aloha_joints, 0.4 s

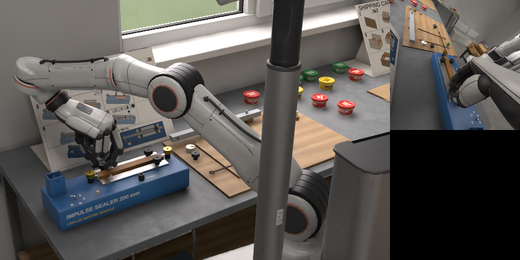R joints -37 50 52 -85 159 87, 561 285 99, -4 -7 -100, -53 -84 8, 12, tips 18 50 176, 34 82 177, 9 85 178, -14 58 81, -31 59 73. Torso joints 389. Base. Camera -729 631 887, 80 -39 -47, -43 -90 1
[-0.645, 0.869, 0.910, -1.485, 2.779, 1.523, 0.09, 0.018, 0.050, 0.176, 0.034, 0.082, 0.177, 0.009, 0.085, 0.178, -0.014, 0.058, 0.081, -0.031, 0.059, 0.073, 0.389, 0.000, 0.000, 0.000]

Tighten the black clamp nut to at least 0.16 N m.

[-0.645, 0.867, 0.912, -1.492, 2.787, 1.513, 0.09, 0.018, 0.049, 0.176, 0.034, 0.083, 0.177, 0.009, 0.086, 0.178, -0.014, 0.058, 0.081, -0.031, 0.059, 0.074, 0.388, 0.000, 0.000, 0.000]
